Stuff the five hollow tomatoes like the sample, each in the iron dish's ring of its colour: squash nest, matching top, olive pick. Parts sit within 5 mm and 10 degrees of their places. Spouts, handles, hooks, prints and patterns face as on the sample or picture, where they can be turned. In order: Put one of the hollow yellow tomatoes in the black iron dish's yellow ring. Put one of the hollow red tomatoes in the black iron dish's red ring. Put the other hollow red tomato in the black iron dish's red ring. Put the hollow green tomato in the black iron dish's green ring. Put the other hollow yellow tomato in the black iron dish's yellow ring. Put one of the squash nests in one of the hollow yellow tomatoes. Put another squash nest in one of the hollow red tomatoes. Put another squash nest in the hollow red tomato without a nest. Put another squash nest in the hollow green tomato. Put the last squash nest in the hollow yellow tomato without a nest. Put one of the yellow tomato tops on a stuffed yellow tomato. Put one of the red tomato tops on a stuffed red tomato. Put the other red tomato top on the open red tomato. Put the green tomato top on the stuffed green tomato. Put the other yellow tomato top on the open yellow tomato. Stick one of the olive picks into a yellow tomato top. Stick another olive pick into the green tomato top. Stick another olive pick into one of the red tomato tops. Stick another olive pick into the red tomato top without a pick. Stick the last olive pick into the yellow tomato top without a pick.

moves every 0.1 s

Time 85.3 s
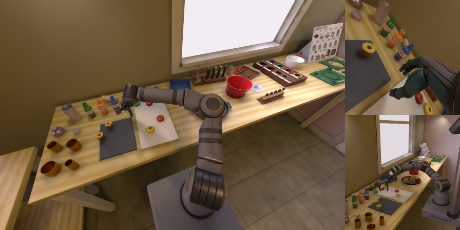C548 R437628368501600500433501574049t513508605i520570605m505570605e536583334

R429501471500484501500
R433503473500485501500
R442506476500487500500
R456509481500490501500e463514500
R472510487500493501500e477516502
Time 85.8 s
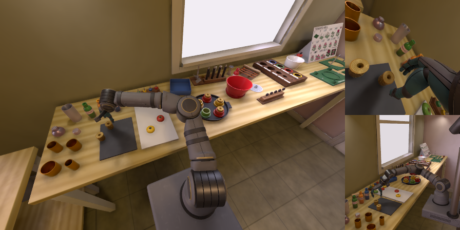C548 R416630359501600500421501562049t513508605i520570605m505570605e516586335

R486507493e489512502
Re496508502
R498501499
hold
hold
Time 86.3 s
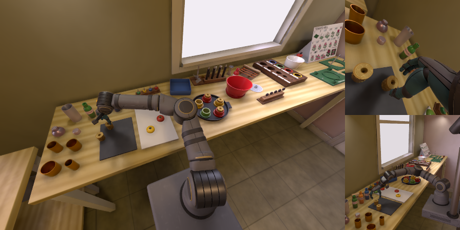C548 R412632357500600500419500559049t513508605i520570605m505570605e513590335

hold
R500499501500497500500
R500500501500494500500
R499501501500491500500
R500504501500490500500
R500508501500489500500e502501501
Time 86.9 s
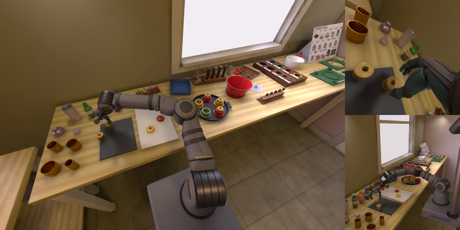C548 R412632357500600500415500553049t513508605i520570605m505570605e513591336

R500513500500489500500e503498500
R500515500e502496499
R501515500e501496499
R501513501500498500500e500495498
R501510501t500503500i500497501m500498501e500495498
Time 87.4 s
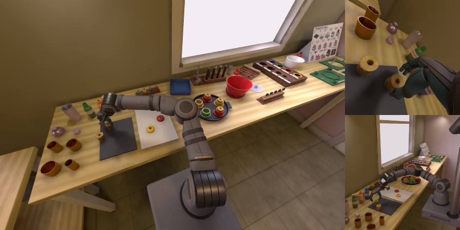C548 R411638357500600500410500545049t513508605i520570605m505570605e514590336

R501507500t500508500i500491501m500492501
Rt500512500i500488500m500488500
R501502500t500511500i499488500m500487500
Rt500509500i499493500m500494500
Rt500503499i499498499m500499499
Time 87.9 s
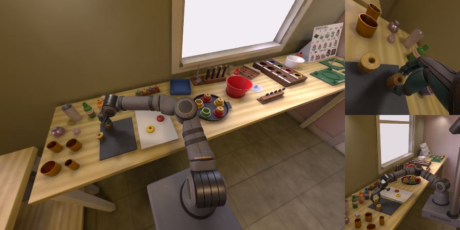C548 R411639357500600500410500544031t513516605i520559606m505560606e514589335

R500500500t501508498i499498499m500498498
R500497500t501512497i499495499m500495498
R501491500
R505483501500501500500t501512497i500493498m500493498
R512475503500503500500t501511498
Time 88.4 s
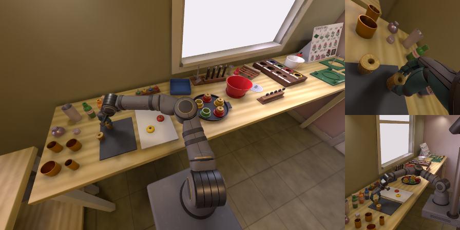C548 R412638357500600500410500544030t513517604i520560606m505561606e514588335

R527470507500507500500
R543469511500512500500
R558474515500515500500
R567480516500518500500e556477490
R572487517500519500500e559480486
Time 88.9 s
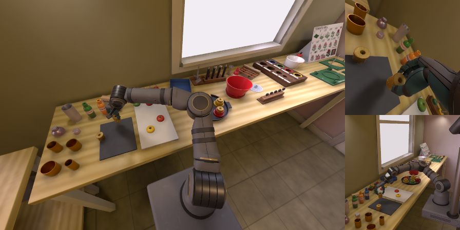C548 R427627362500600500418500557030t513517604i521558605m505560605e527580333

R574492517500520500500e558483483
R575495517500520499500e556485479
R576497516500520499500e554487475
R576499515499520499500e551490472
R576499515499521500500e549492470
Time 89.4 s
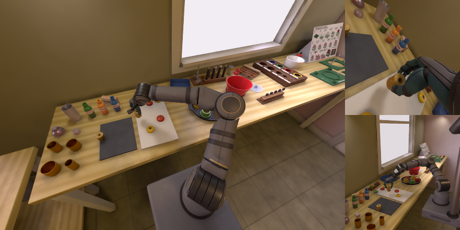C548 R456625368500600500436500576030t513517604i521558605m505560605e549574325

R576500515500521500500e546494468
R576500515500520500500e543496466
R576500514500520499500e540498465
R575500513499520499500e536500465
R575500513499520499500e533501465
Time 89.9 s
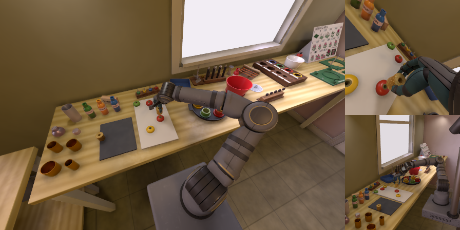C548 R484625374500600500458500591030t513517605i521558605m505560605e566573313

R575500513500520499500e530502464
R576500513500520500500e527503464
R576500512500521500500e523504465
R576500511500521500500e520504467
R576500511500521499500e517504469
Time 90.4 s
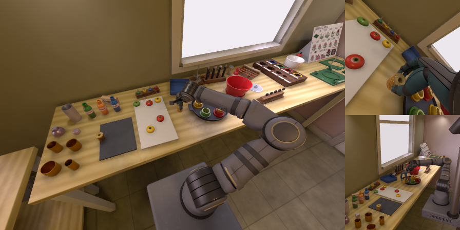C548 R513625379499600500484500599030t513517604i521558605m505560605e577574299

R576500511500520499500e514504471
R576501510500520499500e512504474
R572502509500519500500e509504478
R566504508500518500500e508504482
R552508506500514499500e506505488
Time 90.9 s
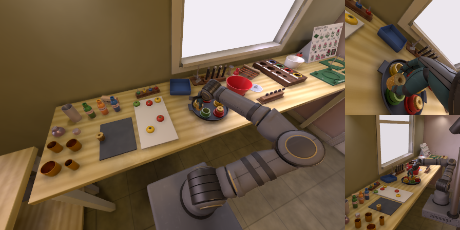C548 R541626383499600500510500599030t513517604i521558605m505560605e582576290

R538510505500510499500e504504493
R522509503
hold
hold
R501501501500501500500
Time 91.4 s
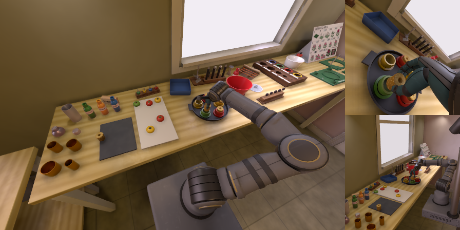C548 R551629385500600500519500598030t513517604i521558605m505560605e583577288

Rt500513497i499496499
hold
hold
R499502501499500498500
R498506502498500497500
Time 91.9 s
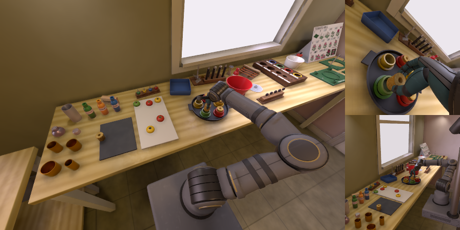C548 R551629385500600500520500598030t513517604i520559605m505560605e583577288

R498516502
R498526501
R499525501
R500519500
R500511500
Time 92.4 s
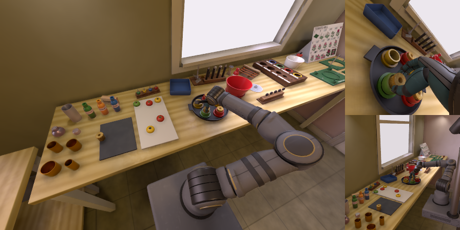C548 R551636385503600499520501598030t513517604i520559605m505560605e582578290

Rt500509499i499496500m500495499
Rt500503500i500499500m500498500
Rt500499500i500501500m500501500
Rt500499500
Rt500499500i500502500m500502500
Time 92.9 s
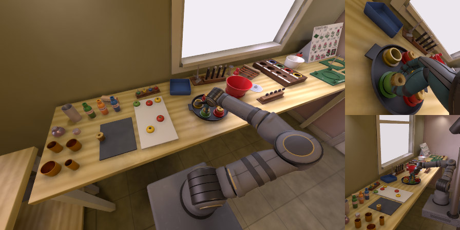C548 R551638385503600499520501598033t513515605i521560605m505561606e583578290

Rt500498500i500503500m500503500
Rt500496500i500504500m500504500
Rt500497500m500504500
Rt500499500m500504500
Ri500501500m500502500
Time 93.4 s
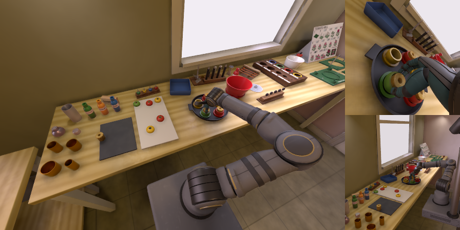C548 R551638385503600499520501598041t512512605i521564605m505567606e583578290

R499499501t500499500i500503500m500502500
R499496501t500496500i500506500m500503500
R499491501
R500485500i499503500
R500478500e499497497
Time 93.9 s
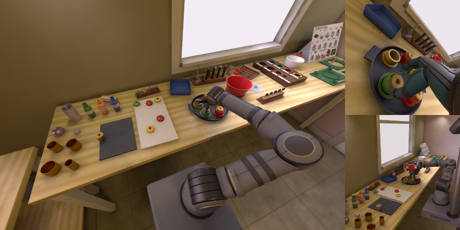C548 R551635385503600499520501598048t512509605i520570605m506570606e582577290

R500465500e498495496
R500454501e496492496
R500444501e494489496
R500442500e493488498
R499449500
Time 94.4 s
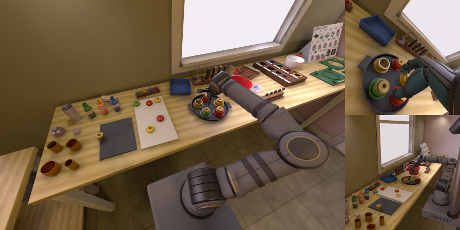C548 R551617385503600499520501598049t512508605i520570605m506570606e581574288

R499461500
R499475500
hold
hold
hold
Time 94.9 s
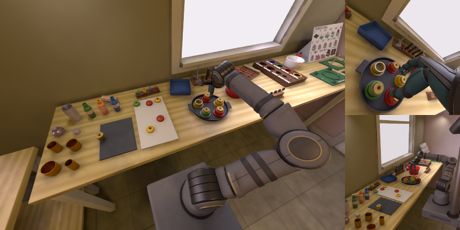C548 R551609385503600499520501598049t512508605i520570605m506570606e579572288

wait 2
R499499501
R496496500500498500500
R490489500500496500500e494492499
R482479499501494499500e488485497
R472469497501491499500e481476496
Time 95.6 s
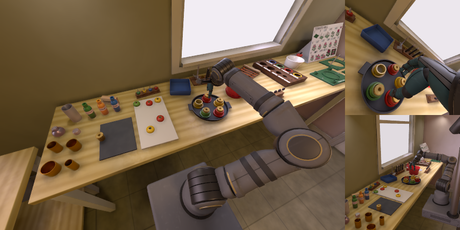C548 R549606385503600499517501599049t512508605i520570605m506570606e578570288

R460459496502487499500e474470494
R446452493502483499500e466465493
R430448491503479499500e457461492
R414447488504476498500e448460491
R398450483504473498500e440461491
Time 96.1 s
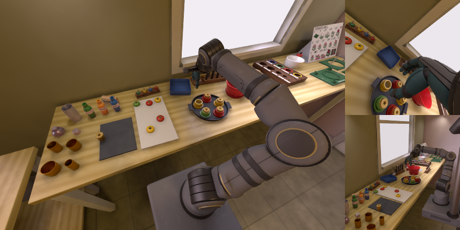C548 R525586381505600504491497600049t512508605i520570605m506570606e564557286

R383456478504470498500e432465491
R370466473503467498500e426470492
R360480468503465498500e421477493
R354496462501464498500e418484494
R354512457500464499500
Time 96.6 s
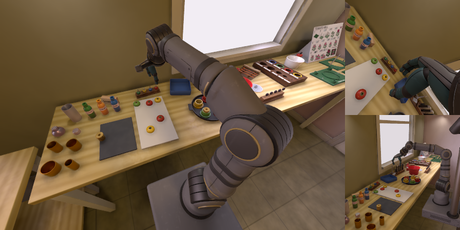C548 R474576370506599510449494586049t512508605i520570605m506570606e536545282

R359527454498466499500
R367539452497468500500
R380549452496470501500
R394555453494474502500
R411556457494478502500
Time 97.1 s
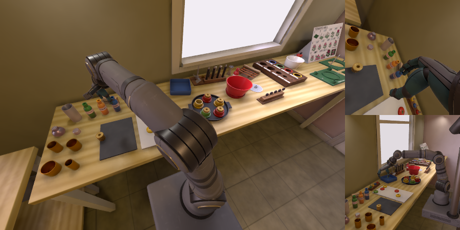C548 R430589353503600508421498562049t512508605i520570605m506570606e507547281

R427553462494482502500e454521502
R443547469494485502500e463519501
R459538476495489502500e471516500
R473526484496493502500
R486515491
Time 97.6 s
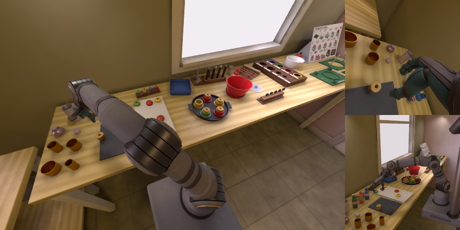C548 R407607340501600501411500545049t512508605i520570605m506570606e493554281

hold
R499502499
hold
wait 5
R502499502
hold
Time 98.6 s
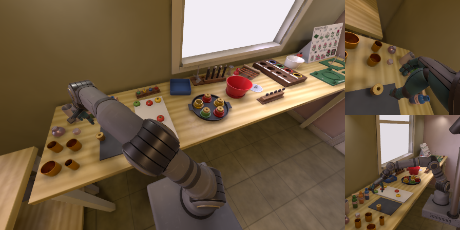C548 R406609339500600500410500544049t512508605i520570605m506570606e492555281

hold
hold
hold
R502506500
R502515500
R501528500
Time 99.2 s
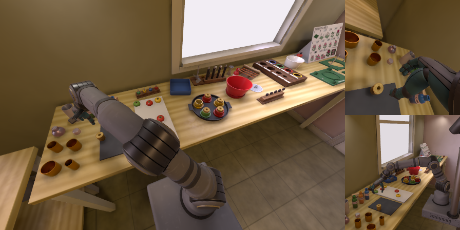C548 R406610339500600500410500544049t512508605i520570605m506570606e492555281

R501539501
R501547501
R501549501
R502543500
R501534500
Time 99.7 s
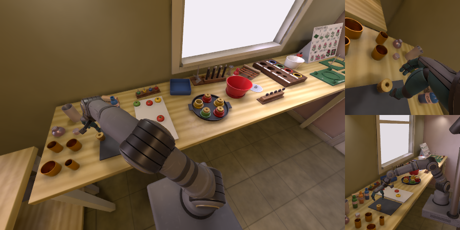C548 R406626339500600500410500544049t512508605i520570605m506570606e489557282

R501521501
hold
hold
hold
hold
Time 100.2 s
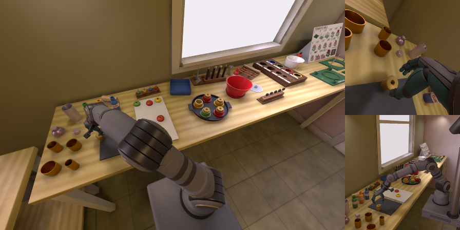C548 R406632339500600500410500544049t512508605i520570605m506570606e488558283

hold
R501505500
R502511500
R502517500
R502519500
R501516501
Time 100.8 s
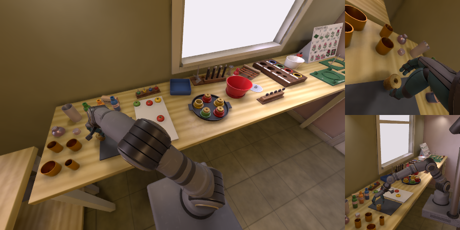C548 R407636339500600500410500544049t512508605i520570605m506570606e487559284

R500512500t500503500i500497500m500497500
R501508501t500509500i500492500m500491500
Rt500512500i500488500m500487500
Rt500511500i500488500m500488500
Rt500506500i500495500m500497500
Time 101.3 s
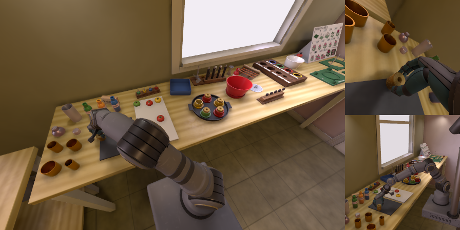C548 R407639339500600500410500544032t513516605i520561606m506561606e486559285

Rt500504499i500500499m500499499
Rt501509498i500499499m500497498
R500497501t501512497i499496499m500494497
R501492501t501511498
R505483502500501500500t501511498i499494499m499492498
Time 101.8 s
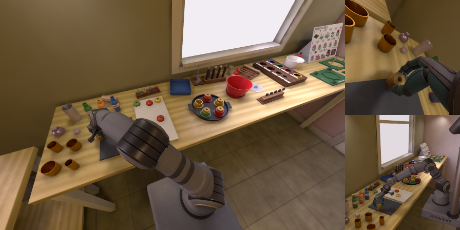C548 R407639339500600500410500544031t513517604i520561605m506560605e487559285

R511475505500502500500e509491492
R525470512500506500500e517486491
R539470519500510500500e524482491
R553474525500513500500e530480493
R561480528500515500500
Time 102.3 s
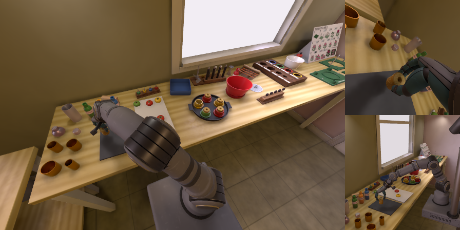C548 R416629344500600500414500552030t513517605i520560605m505560606e493554282

R566486531500517500500
R568491532500517500500
R569495532500518500500
R569497532500517500500
R569499532500518500500
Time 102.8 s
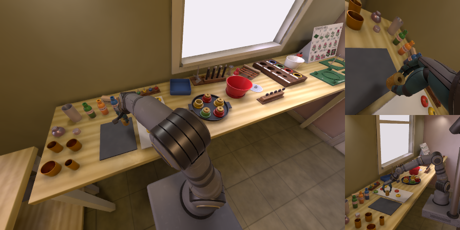C548 R441625356499600500428499569030t513517605i520560605m505560606e506548282

R569500532499517499500
R570500532499518499500
R570500532500517499500t499511498m500494498
R569500532500518500500
R569500532500518500500
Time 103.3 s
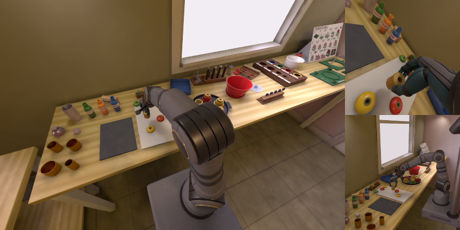C548 R468625368500600500446500584031t512517605i520560605m505560606e515546283

R569500533500518500500e504500505
R569500533500517499500
R569500532500517499500
R569500532500517499500
R569500532500518500500
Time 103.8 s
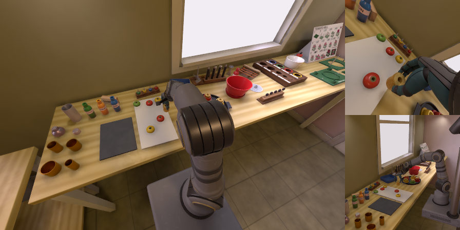C548 R491625379500600500465500594030t512517604i520560605m505560606e515546286

R569500533500518500500
R569500532500518500500
R569500532501517500500
R569500532501517500500e492514533
R569501532501517500500
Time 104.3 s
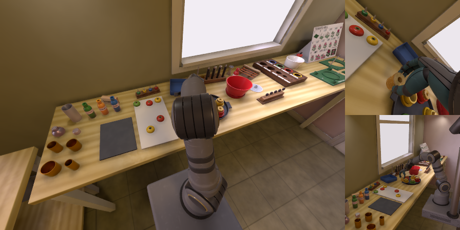C548 R520625393499600500490500599031t512517604i520560605m505560606e513549296

R565503530500517499500
R559505527500515499500
R547508522500512500500
R534510516500509500500
R520509509
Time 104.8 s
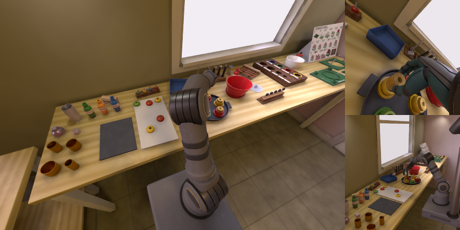C548 R541627403500600500508500600031t512517604i520560605m505560606e512556309

hold
R504502502
hold
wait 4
R499500500
hold
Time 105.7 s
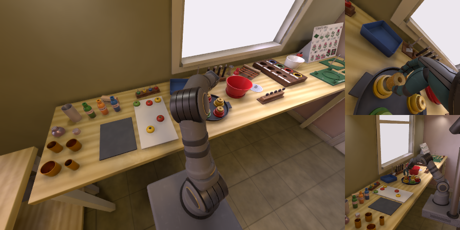C548 R543629404500600500511500599031t512517604i520560605m505560606e512557311

hold
hold
R500500500
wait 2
R500507500
R500514500
R500521501
